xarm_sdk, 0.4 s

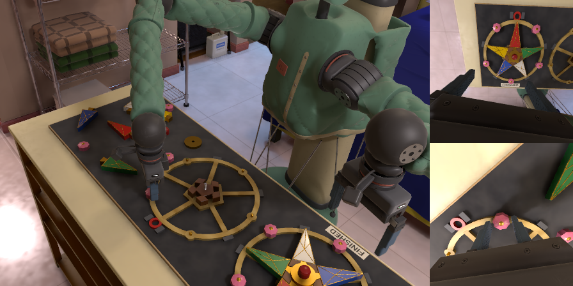R 788 229 40, 0 -1 -100, -20 -98 1, 43. L 566 699 277, 0 0 -100, 0 -100 0, 110. Camera 1062 968 842, -42 -66 -63, -87 49 6
right.set_servo_cartesian([788.1, 228.8, 40.5, 179.7, 0.0, -11.3])
right.set_gripper_position(335)
left.set_servo_cartesian([566.3, 698.7, 277.4, -180.0, 0.1, 0.0])
left.set_gripper_position(850)

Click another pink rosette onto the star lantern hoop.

right.set_servo_cartesian([788.3, 227.0, 56.6, 179.7, 0.0, -11.3])
left.set_servo_cartesian([566.6, 698.7, 277.2, -180.0, 0.2, 0.0])
